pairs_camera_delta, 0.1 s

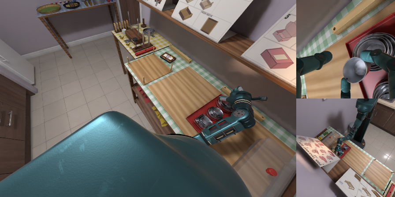R 512 -11 620, 35 -16 93, -36 89 28, 56, tips 0 -35 152, 32 19 153, -32 19 153. Base. Head 49 59. Camera 651, 0 -52 -85

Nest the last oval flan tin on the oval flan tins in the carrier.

position x=+18 y=+2 z=-1 rotation rx=+0.0 ry=+5.1 rz=+7.4 grip=-15 thumb thumb_x=+0 thumb_y=+0 thumb_z=+0 index index_x=-11 index_y=-6 index_z=-3 middle middle_x=+11 middle_y=-6 middle_z=-3 | base forward=+0 left=+0 turn_left=+0.0 | head pan=-0.1 tilt=+0.0
